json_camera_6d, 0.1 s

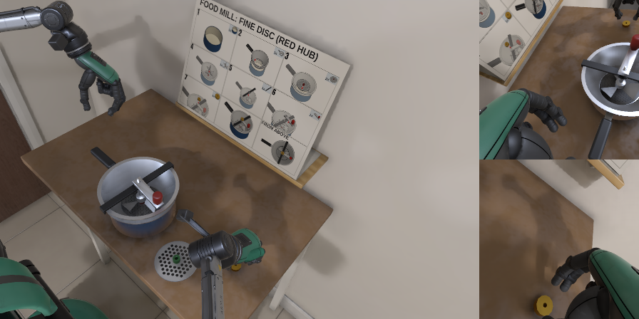R -6 236 814, -10 68 73, 71 -46 53, 39, tips 15 20 125, 23 74 125, 7 74 125, -10 40 66, -21 39 60. L -353 -131 861, -29 83 48, -93 -12 -36, 40, tips 15 -19 125, 24 -74 125, 6 -74 126, -10 -40 66, -21 -39 59. Base. Camera 804, 10 -67 -74
{"right": {"position": [-0.006, 0.236, 0.814], "rotation": [-0.694, -0.572, 0.437, 0.713, -0.463, 0.526], "gripper": 0.039, "thumb": [0.015, 0.020, 0.125], "index": [0.023, 0.074, 0.125], "middle": [0.007, 0.074, 0.125], "ring": [-0.010, 0.040, 0.066], "little": [-0.021, 0.039, 0.060]}, "left": {"position": [-0.353, -0.131, 0.861], "rotation": [0.241, 0.546, -0.802, -0.926, -0.118, -0.359], "gripper": 0.040, "thumb": [0.015, -0.019, 0.125], "index": [0.024, -0.074, 0.125], "middle": [0.006, -0.074, 0.126], "ring": [-0.010, -0.040, 0.066], "little": [-0.021, -0.039, 0.059]}, "base": [0.000, 0.000, 0.000]}

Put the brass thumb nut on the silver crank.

{"right": {"position": [-0.008, 0.246, 0.824], "rotation": [-0.687, -0.581, 0.437, 0.720, -0.462, 0.518], "gripper": 0.039, "thumb": [0.015, 0.020, 0.124], "index": [0.023, 0.074, 0.126], "middle": [0.007, 0.074, 0.125], "ring": [-0.010, 0.040, 0.066], "little": [-0.021, 0.039, 0.060]}, "left": {"position": [-0.353, -0.131, 0.860], "rotation": [0.241, 0.546, -0.802, -0.926, -0.118, -0.359], "gripper": 0.040, "thumb": [0.015, -0.019, 0.125], "index": [0.024, -0.074, 0.125], "middle": [0.006, -0.074, 0.125], "ring": [-0.010, -0.041, 0.066], "little": [-0.021, -0.039, 0.059]}, "base": [0.000, 0.000, 0.000]}
